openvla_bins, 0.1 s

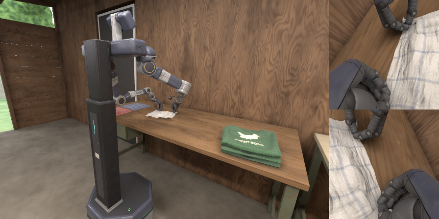R 99 29 1549, -3 96 28, -33 -27 90, 0, tips 17 49 116, 21 59 122, 4 64 123, -13 68 121, -28 70 109. L -66 8 1616, -1 96 27, -94 8 -32, 0, tips 17 -50 116, 20 -58 122, 4 -62 122, -13 -67 122, -27 -68 109. Base. Camera 1243, 2 -96 -26

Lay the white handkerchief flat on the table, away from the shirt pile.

127 128 128 128 128 128 0 127 125 131 128 129 129 128 128 128 128 126 128 128 126 128 128 128 127 128 128 128 0 127 132 130 128 127 129 128 128 129 128 129 128 128 129 128 128 128 128
